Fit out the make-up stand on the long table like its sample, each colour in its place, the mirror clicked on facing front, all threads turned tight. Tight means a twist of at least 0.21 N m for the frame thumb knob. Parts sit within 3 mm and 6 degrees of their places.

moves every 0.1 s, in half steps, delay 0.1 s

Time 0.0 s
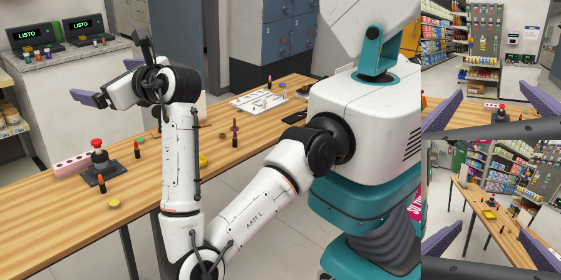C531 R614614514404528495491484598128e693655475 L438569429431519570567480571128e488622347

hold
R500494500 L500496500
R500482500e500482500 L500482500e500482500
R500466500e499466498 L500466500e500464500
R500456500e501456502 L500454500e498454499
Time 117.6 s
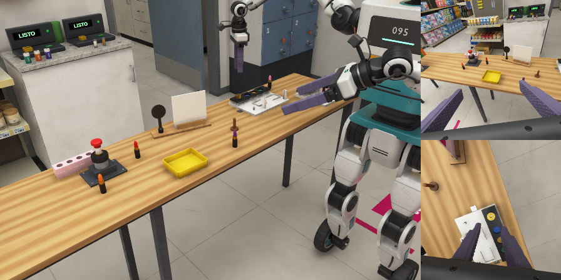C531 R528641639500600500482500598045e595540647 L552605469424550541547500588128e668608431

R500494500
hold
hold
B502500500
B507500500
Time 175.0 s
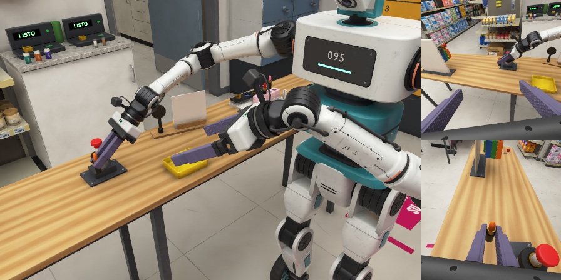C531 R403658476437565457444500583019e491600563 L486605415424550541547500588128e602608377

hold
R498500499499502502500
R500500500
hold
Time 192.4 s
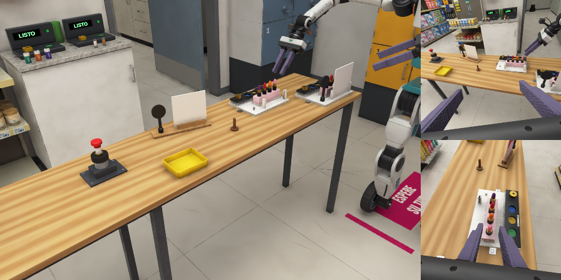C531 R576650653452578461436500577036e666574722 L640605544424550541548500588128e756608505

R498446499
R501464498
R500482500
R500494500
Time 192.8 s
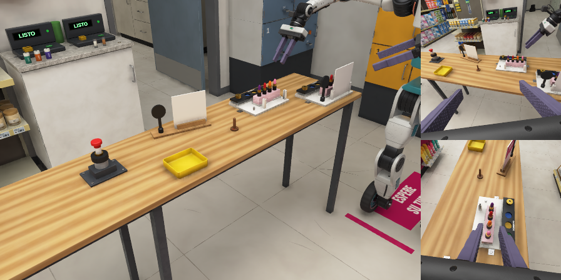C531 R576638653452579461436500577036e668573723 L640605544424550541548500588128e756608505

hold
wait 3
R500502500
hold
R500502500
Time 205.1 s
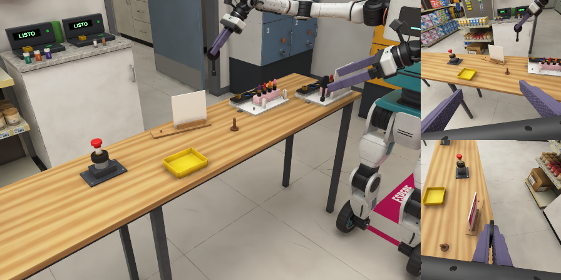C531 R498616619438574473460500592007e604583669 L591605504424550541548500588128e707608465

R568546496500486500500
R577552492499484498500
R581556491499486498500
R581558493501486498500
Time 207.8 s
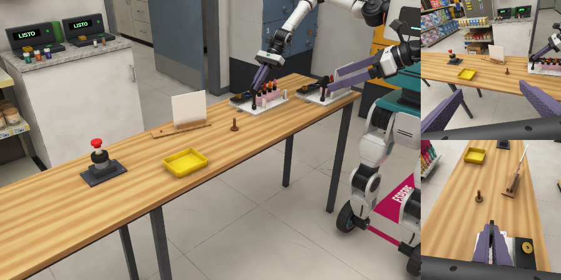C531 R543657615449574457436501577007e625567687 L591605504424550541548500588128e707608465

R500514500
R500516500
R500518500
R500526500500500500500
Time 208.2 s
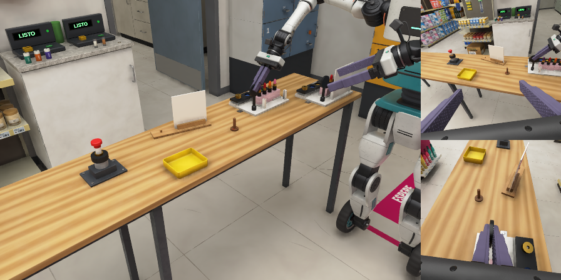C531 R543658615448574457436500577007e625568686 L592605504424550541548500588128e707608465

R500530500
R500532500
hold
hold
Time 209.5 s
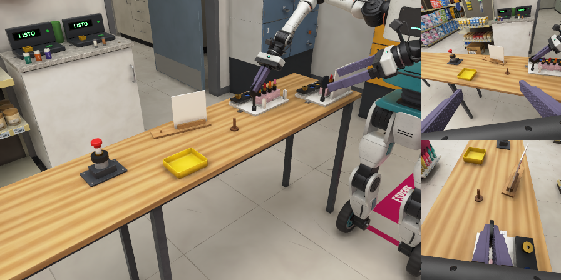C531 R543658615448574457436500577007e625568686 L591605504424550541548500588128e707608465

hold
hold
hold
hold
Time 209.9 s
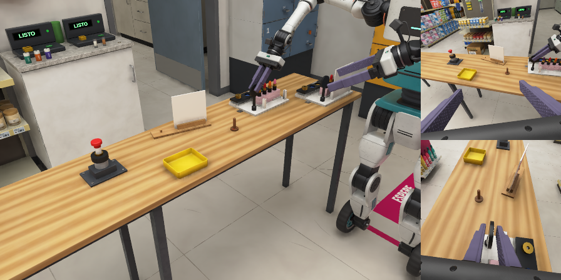C531 R543658615448574457436501577024e625568686 L591605504424550541548500588128e707608465

R500494500
R500478500
R500462500e516492509
R500454500
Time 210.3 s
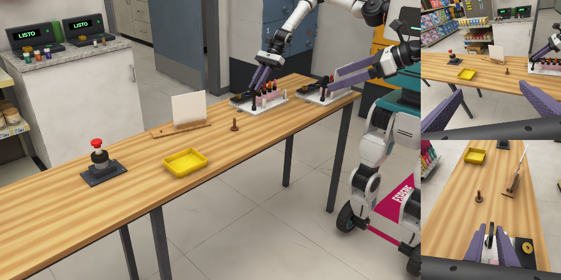C531 R543656615449574457436501577024e626567687 L591605504424550541548500588128e707608465

R500456500
R500464500
R500476500
hold
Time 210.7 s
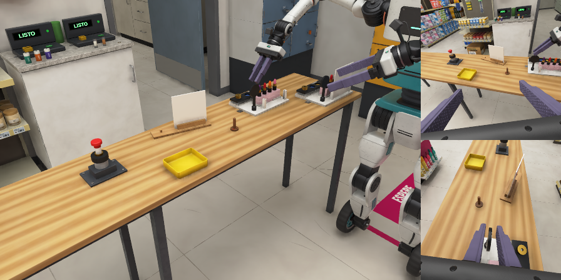C531 R543646615449574457436501577024e629564688 L591605504424550541548500588128e707608465

hold
hold
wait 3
R500502500
hold
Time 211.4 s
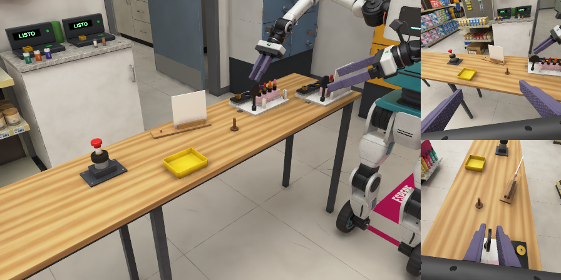C531 R543645615449574457436501577024e630564689 L591605504424550541548500588128e707608465

hold
hold
B505500500
B517500500
B532500500
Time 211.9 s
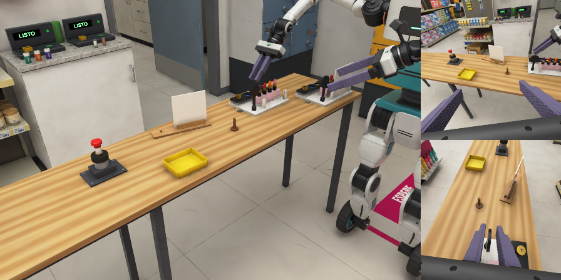C531 R542645615449574457436501577024e629564688 L591604504424550541548500588128e707608465

B544500501
B547500501
B541500500
B528500500
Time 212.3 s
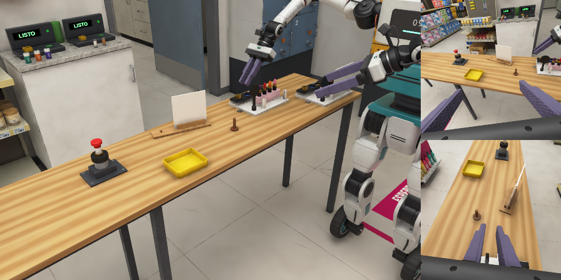C531 R529646603449575457436501577024e616564677 L577605492424550541548500588128e694608454

B512500500
R503496503499500502500
hold
hold
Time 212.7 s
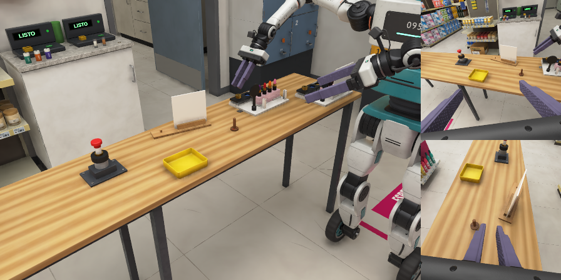C531 R523645599449574457436500577024e610564672 L572605487424550542548500588128e688608449

R499502498
hold
hold
hold
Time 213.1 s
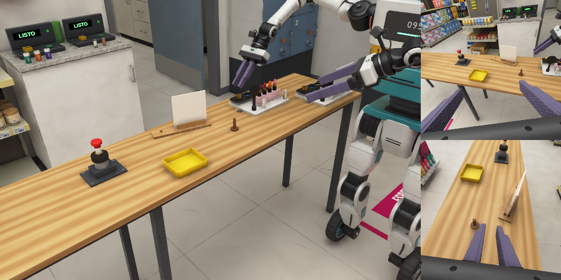C531 R523645599448574457436500577024e610564672 L572605488424550541548500588128e688608449

hold
R485486496500502500524
R467474491499506502528
R444480487499510504500
R422490481496512505500
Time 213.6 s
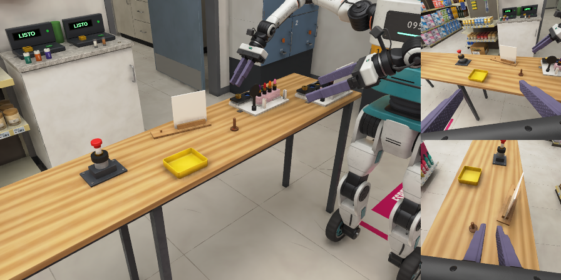C531 R520642598447574458438500578024e609565672 L572605488424550541548500588128e688608449

R407494476496516505500
R403494475498518506500
R403494475498516506500
R403494475496516507500
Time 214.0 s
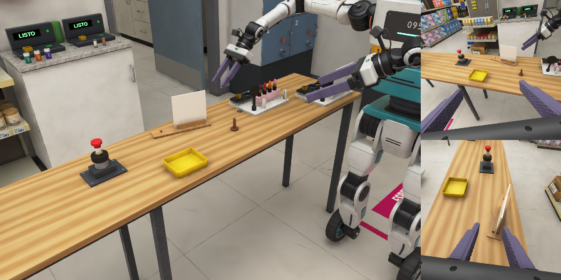C531 R500641593440571463447500585052e597576665 L572605488424550541548500588128e688608449

R409496477496516507500
R418496480498514506500
R438496485499512504500
R457496490499508504500
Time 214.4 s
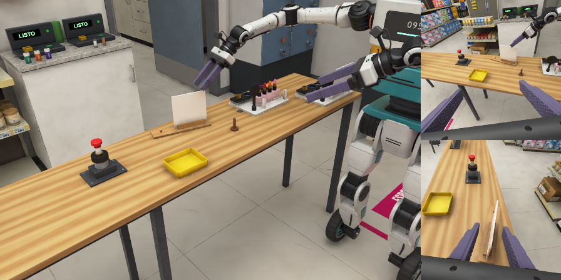C531 R481640588434568468457501590052e586587653 L572605488424550541548500588128e688608449

R478498496
hold
R498498499
hold
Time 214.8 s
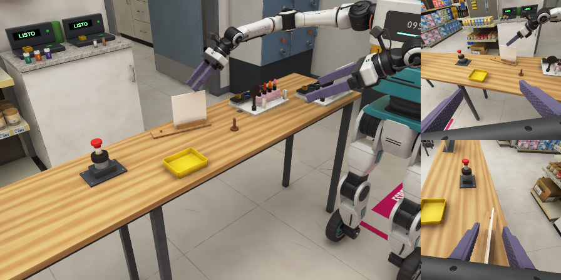C531 R475639586432567470460500592052e583590649 L572605488424550541548500588128e688608449

R498502499
R494518498500502500500
R489534495
R485544494
R485546494501500502500
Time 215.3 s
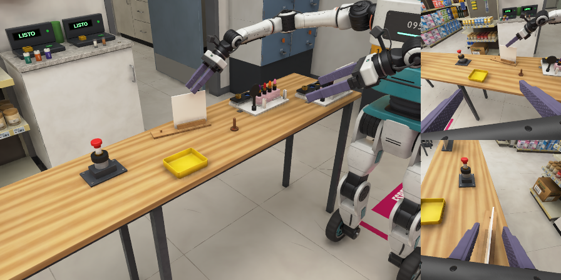C531 R473643586432567471461500592052e582592647 L572605488424550541548500588128e688608449

R487544496
R488536497500500500500
R492518498
hold
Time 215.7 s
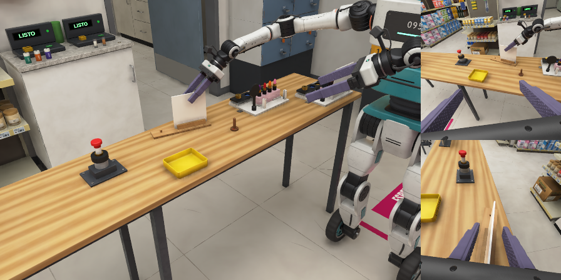C531 R470653584432567471460500592052e580596643 L572605488424550541548500588128e688608449

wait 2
R500500500
R500500500500500500460
R500500500500500500460
R500500500500500500460
R500500500500500500460
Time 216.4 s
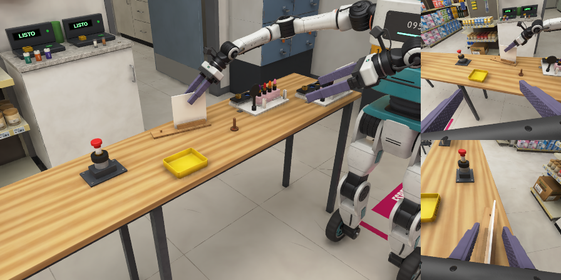C531 R470653584432567471461500592052e580596642 L572605488424550541548500588128e688608449

R500500500500500500476
hold
hold
hold
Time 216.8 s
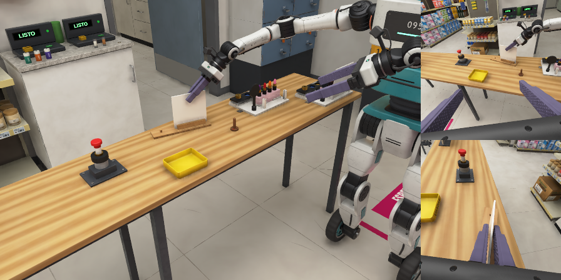C531 R470653585432567471461500592011e580596642 L572605488424550541548500588128e688608449

hold
hold
R500490500
R500474500
R501452498
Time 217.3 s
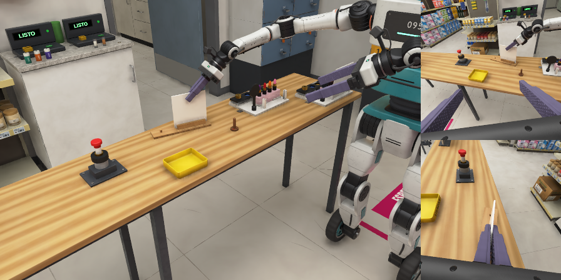C531 R470652585432567471461500592003e580596642 L572605488424550541548500588128e688608449

R502436499e499472510
R501436502
R500446500
R500464500
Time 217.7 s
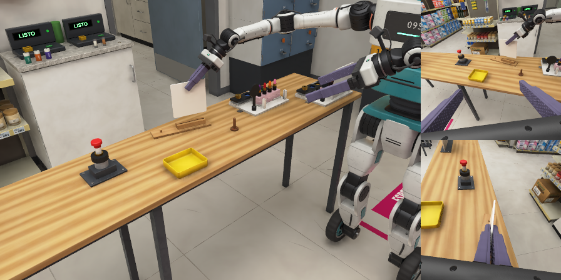C531 R470639585432567471461499592003e580591644 L572605488424550541548500588128e688608449

hold
hold
R500500500
hold
hold
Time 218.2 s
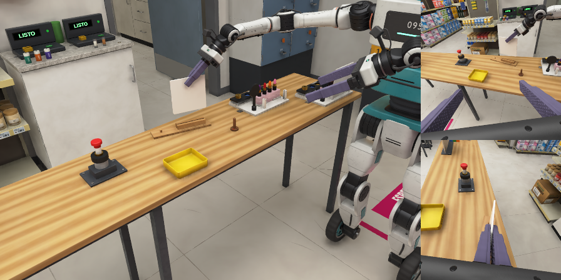C531 R470636585432567471461500592003e580590644 L572605488424550541548500588128e688608449

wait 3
B497500500
B488500500
B475500500
R503494503 B462500500
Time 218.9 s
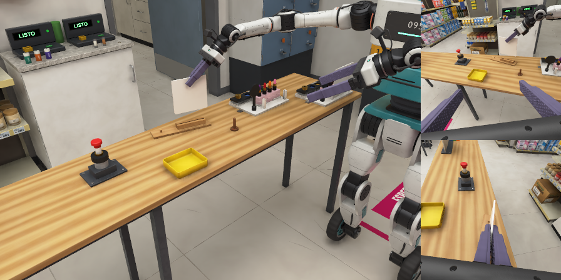C531 R472636586432567471461500592003e582590646 L574605489424550542548500588128e689608450

B452500499
B445500499
R502498501 B441500500
B439500500
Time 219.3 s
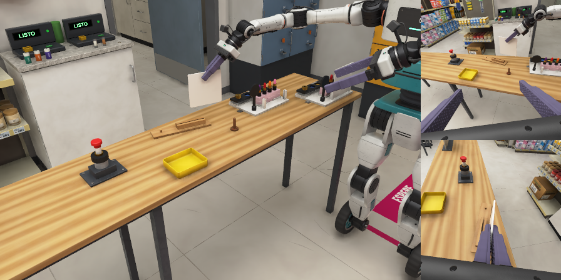C531 R490636601432567471461500592003e597590659 L591605504424550542548500588128e705608463

B440500500
B444500500
B451500499
B459500499
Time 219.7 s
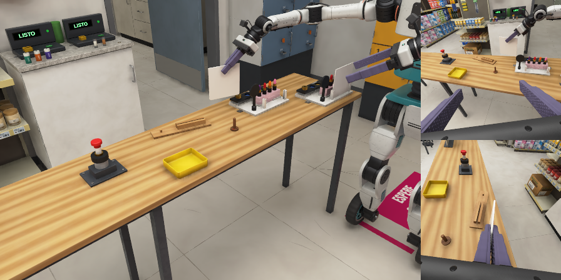C531 R508635616431567471461500592003e618590676 L610605519424550541548500588128e726608480

B470500500
B483500500
hold
hold
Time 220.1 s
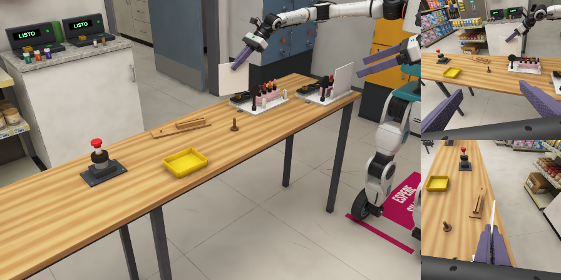C531 R520635626431567471461500592003e629590685 L621604529424550541548500588128e736608489

hold
hold
hold
hold
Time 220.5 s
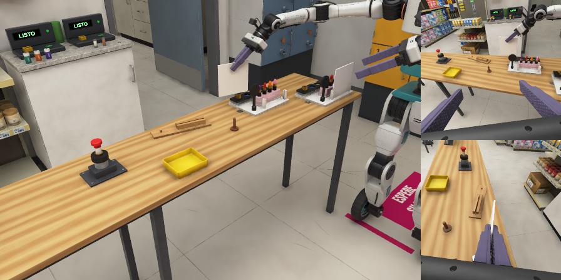C531 R519636625432567471461500592003e629590685 L620605528424550542548500588128e736608489

hold
R510480501500498500500
R520456501
R530430504500496500500
R536416504500492500500
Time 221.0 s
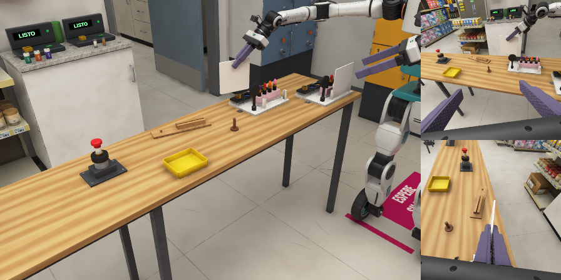C531 R520633625432567471460500592003e630589687 L620605528424550542548500588128e736608489

R544410506500492500500
R553410504498492499500
R569422506498488499500
R583438508500484500500
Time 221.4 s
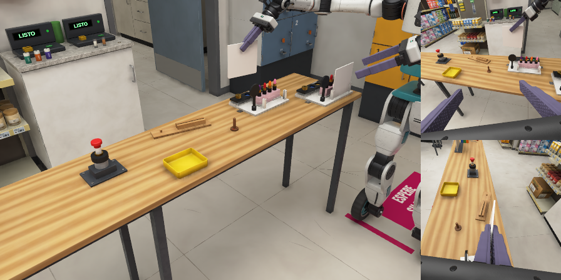C531 R531612626433567467455500589003e634583694 L620605528424550542548500588128e736608489

R595458509500484500500
R601480509501482498500
R601506509501482498500
R597528510501484498500e576466548
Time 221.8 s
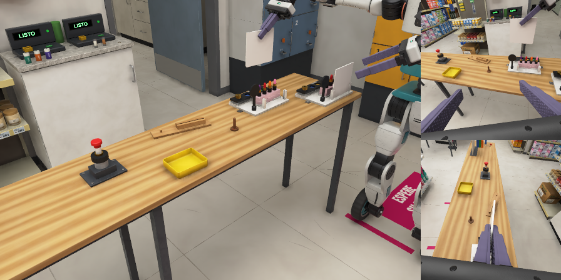C531 R551602629438566459445499583003e647575706 L620605528424550542548500588128e736608489

R575552506499486498500e565478536
R546574504499490498500
R522586502
R508588500
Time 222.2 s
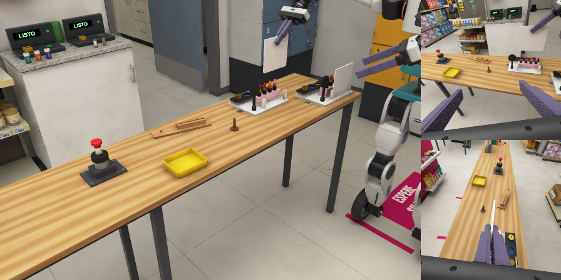C531 R567610630442567453437500578003e660569714 L620605528424550542548500588128e736608489

R504586501
R501580502
R500564500
R500546500
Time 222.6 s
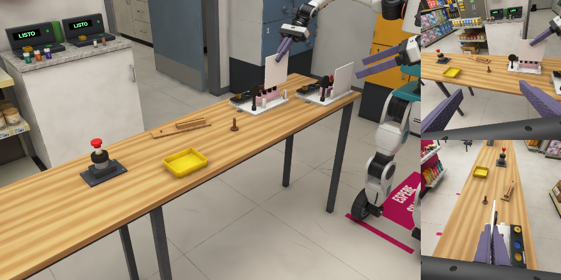C531 R569631630443567453436500577003e660569714 L620605528424550542548500588128e736608489

R502524501
hold
hold
hold
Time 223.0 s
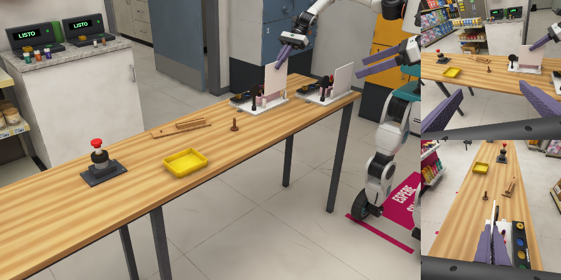C531 R569638630443567453437500577003e658569713 L620605528424550542548500588128e736608489

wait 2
R498500499
hold
R498498499
hold
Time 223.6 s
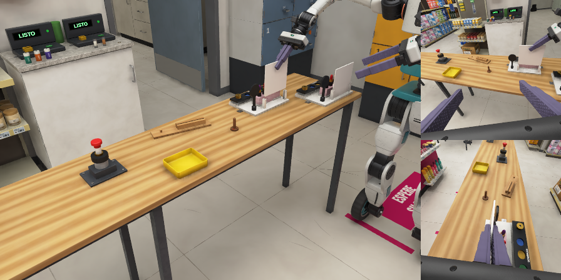C531 R569638630443567453436500577003e658570713 L620605528424550542548500588128e736608489

hold
hold
R500506500
R502512501
R502514501
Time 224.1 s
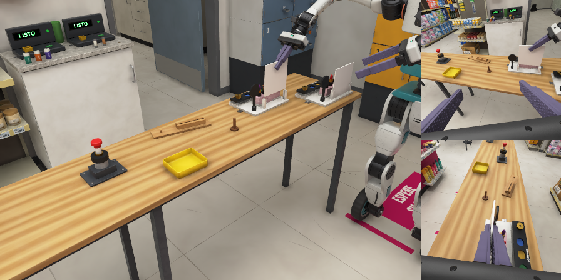C531 R568638630443567453436500577003e658570713 L620605528424550542548500588128e736608489

R502514501
R500514500
R500512500
hold
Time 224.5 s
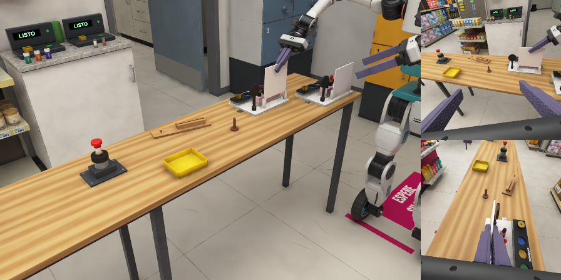C531 R569642630443567453436500577003e657570712 L620605528424550542548500588128e736608489

hold
R500500500500500500500
hold
R500502500
R500514500
R500528500
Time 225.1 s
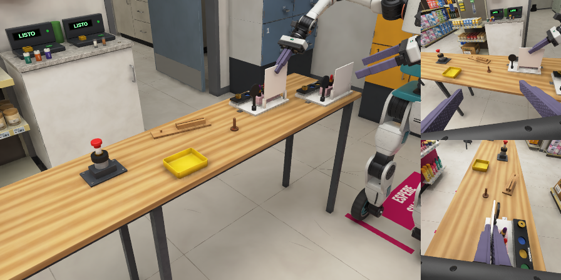C531 R569642630443567453436500577003e656570712 L620605528424550542548500588128e736608489

R500538500
R500538500
R500530500
R500522500
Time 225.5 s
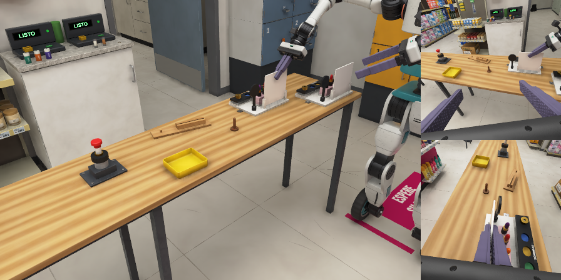C531 R569651630443567453436500577003e654572711 L620605528424550542548500588128e736608489

hold
R500502500
hold
hold
R500502500500500500517
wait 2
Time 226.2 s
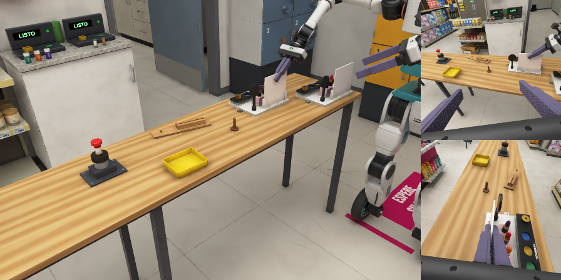C531 R569653630443567453436500577003e653573711 L620605528424550542548500588128e736608489

hold
hold
hold
R500490500
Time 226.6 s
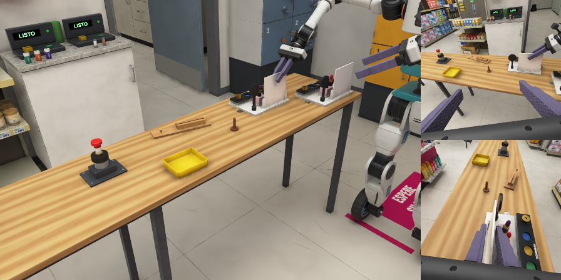C531 R569653630443567453436500577020e653573711 L620605528424550542548500588128e736608489

R500472500
R501454502500500500514
R507438504
R514434510500500500540e533482515
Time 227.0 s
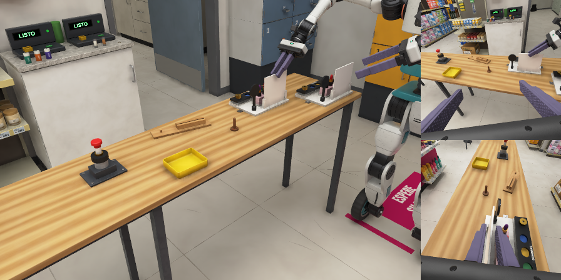C531 R569645631443567453436500577024e655571712 L620605528424550542548500588128e736608489

R522436518500500500540e543480518
R524444519500500500540e541478516
R519460515500500500526e532482511
R511474507e521490508
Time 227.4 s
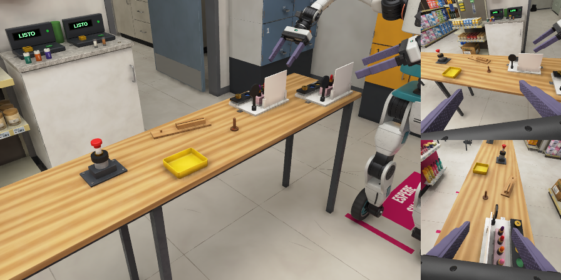C531 R573633634442567453437500577095e664566715 L620605528424550542548500588128e736608489

R505490504
hold
hold
hold
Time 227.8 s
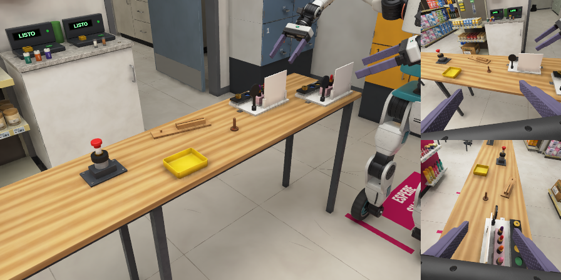C531 R575630635442567453436500577100e667565716 L620605528424550542548500588128e736608489

hold
hold
hold
hold
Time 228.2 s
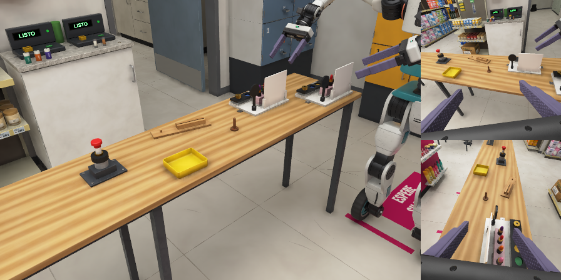C531 R575630635442567453436500577100e667565716 L620605528424550542548500588128e736608489

hold
hold
hold
hold
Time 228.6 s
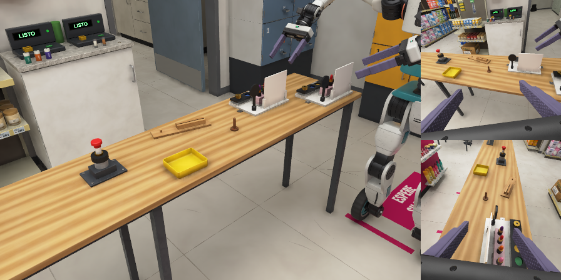C531 R575630635442567453436500577100e667565716 L620605528424550542548500588128e736608489

hold
hold
hold
hold
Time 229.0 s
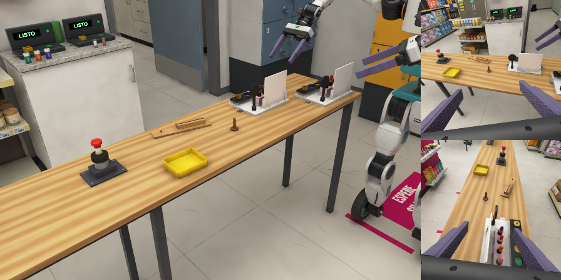C531 R575630635442567453436500577100e667565716 L620605528424550542548500588128e736608489

done
